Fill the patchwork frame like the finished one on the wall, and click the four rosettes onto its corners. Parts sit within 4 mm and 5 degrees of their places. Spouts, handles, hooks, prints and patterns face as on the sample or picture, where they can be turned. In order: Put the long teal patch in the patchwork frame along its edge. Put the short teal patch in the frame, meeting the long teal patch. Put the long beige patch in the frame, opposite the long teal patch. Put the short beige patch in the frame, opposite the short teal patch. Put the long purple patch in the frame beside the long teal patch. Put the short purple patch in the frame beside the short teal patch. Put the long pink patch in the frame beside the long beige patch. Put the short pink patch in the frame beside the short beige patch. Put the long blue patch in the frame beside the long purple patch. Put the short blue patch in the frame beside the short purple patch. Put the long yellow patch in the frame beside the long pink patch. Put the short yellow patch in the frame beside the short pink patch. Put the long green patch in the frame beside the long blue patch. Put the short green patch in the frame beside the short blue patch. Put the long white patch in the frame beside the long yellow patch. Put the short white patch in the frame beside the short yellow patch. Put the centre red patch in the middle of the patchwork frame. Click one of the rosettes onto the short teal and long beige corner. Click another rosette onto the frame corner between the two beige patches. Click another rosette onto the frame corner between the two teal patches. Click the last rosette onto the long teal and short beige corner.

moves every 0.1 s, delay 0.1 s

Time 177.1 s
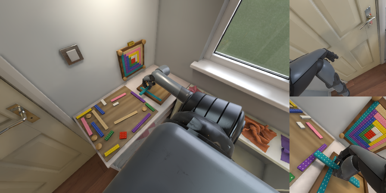C550 R516651403500600501425500566017t517531624i525565625m506564624r486543556e576599309 L340599217501600500576499435096t517513622i529394623m506393625r482393621e420598159 E450551

R555502502500500500500
R554503502
R550506502
R545510502
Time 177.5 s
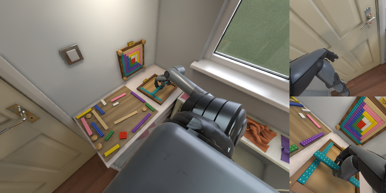C550 R539653403500600501425500566017t517531624i525565625m506564624r486543556e584595304 L339599217501600500576499435096t517513622i529394623m506393625r482393621e420598159 E450551

R529514502
R512515501
R503511500
R500505500
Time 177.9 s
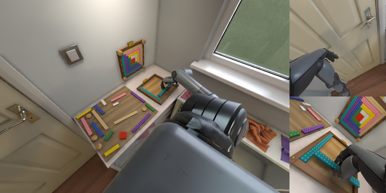C550 R547658403500600501425500566017t517531624i525565625m506564624r486543556e584595304 L340599217501600500576499435096t517513622i529394623m506393625r482393621e420598159 E450551

hold
hold
hold
hold
R500501499501499501500
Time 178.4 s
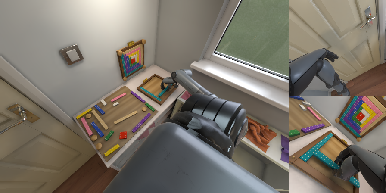C550 R547658404501600501425500566017t517531624i525565625m506564624r486543556e584595304 L340599217501600500576499435096t517513622i529394623m506393625r482393621e420598159 E450551

R500502498501499502500
R501502499501499502500
R500502500
R500504500
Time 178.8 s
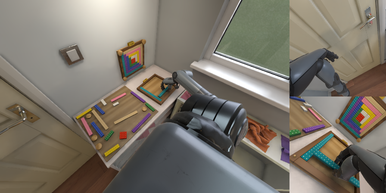C550 R547659403498600502424497565017t517531624i525565625m506564624r486543556e584595303 L340599217501600500576499435096t517513622i529394623m506393625r482393621e420598159 E450551

R500506500
R500506500
R500506500
R500505500
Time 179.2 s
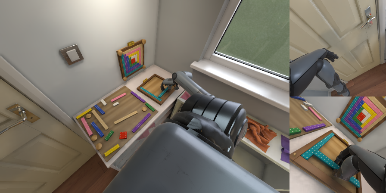C550 R547662403498600502424497565017t517531624i525565625m506564624r486543556e583596303 L340599217501600500576499435096t517513622i529394623m506393625r482393621e420598159 E450551

R500504500t501508498i500495498m500496498
Rt500503500i500498500m500499500
Rt500499500i500501500m500501500
Rt500499500i500502500
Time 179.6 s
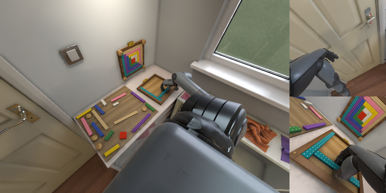C550 R547663403498600502424497565019t516530624i525565625m506565625r486543556e583597303 L340599217501600500576499435096t517513622i529394623m506393625r482393621e420598159 E450551

Rt500498500i500502500m500502500
Rt500498500i500503500m500503500
Rt500497500i500503500m500503500
Ri500502500r500499502
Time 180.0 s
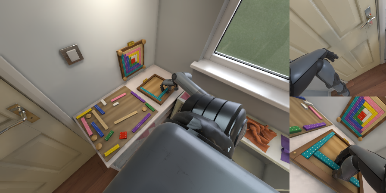C550 R547663403498600502424497565024t516527624i525568625m506568625r486543556e583597303 L340599217501600500576499435096t517513622i529394623m506393625r482393621e420598159 E450551

Rm500500499r500499505
Ri500499500m500499500r500499505
R500500500499500499500r500499505
R501498502495500494500r500499505
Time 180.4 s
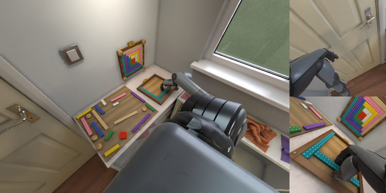C550 R547663403499600502424498565026t516526624i525568625m506568624r487541562e583597304 L340599217501600500576499435096t517513622i529394623m506393625r482393621e420598159 E450551

R501496504491501489500r500499505
R501495506490502487500
R502495505491501487500
R503496502494501491500
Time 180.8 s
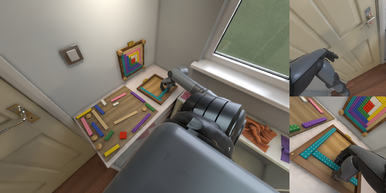C550 R548662404514598489426517565025t516526624i525568625m506568625r487540566e582593310 L340599217501600500576499435096t517513622i529394623m506393625r482393621e420598159 E450551

R504498499
R506500495500500500500
R507500493
R508500493
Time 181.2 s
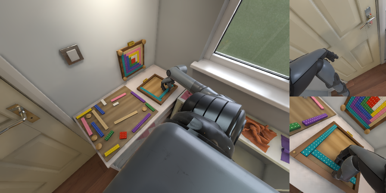C550 R550661403519597486428523565025t516526624i525568625m506568625r487540566e582592313 L340599217501600500576499435096t517513622i529394623m506393625r482393621e420598159 E450551

R508500494
R506500494
R504500496
hold
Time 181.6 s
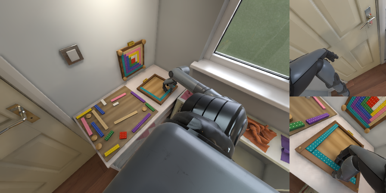C550 R553661401518597486428523565026t516526624i525568625m506568625r487540566e585591309 L340599217501600500576499435096t517513622i529394623m506393625r482393621e420598159 E450551

hold
R499501501
R497501503
hold
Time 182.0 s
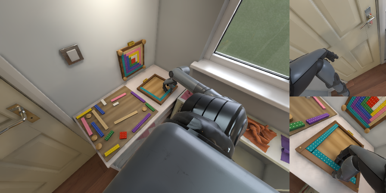C550 R552661401518597486428523565025t516526624i525568625m506568625r487540566e584591310 L340599217501600500576499435096t517513622i529394623m506393625r482393621e420598159 E450551

hold
hold
R498490499500499500500
R494482497500497500500
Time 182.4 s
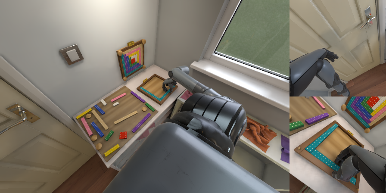C550 R552660401518597486427523565025t516526624i525568625m506568625r487540567e584591310 L340599217501600500576499435096t517513622i529394623m506393625r482393621e420598159 E450551

R480481491501492501500
R465486483501487502500t500498500i500501500m500502500
R456491478501485502500
R453495477501484502500
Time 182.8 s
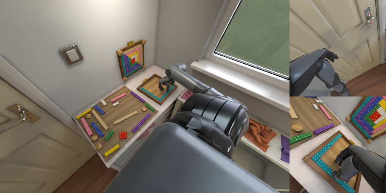C550 R541654397519598490419521554027t516525624i525568625m506569625r487540567e586590309 L339599217501600500576499435096t517513622i529394623m506393625r482393621e420598159 E450551

R452497477501484503500i500501500
R451499476500484503500
R451500476500484503500
R451500477500484503500
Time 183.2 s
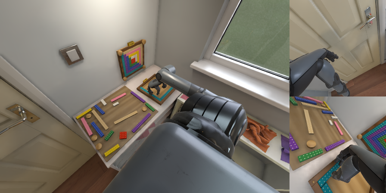C550 R517653386517598496406517530029t516524624i526570625m506570625r487540567e583592311 L340599217501600500576499435096t517513622i529394623m506393625r482393621e420598159 E450551

R452499477500484503500
R452499477500484503500
R452500476500484503500
R452500477500484503500
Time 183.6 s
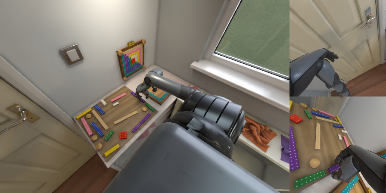C550 R498653377514599500401514510029t516524624i526570625m506570625r487540567e578594314 L340599217501600500576499435096t517513622i529394623m506393625r482393621e420598159 E450551

R452499477500484503500
R452499477500483503500
R452499477499484503500
R452499477499484503500
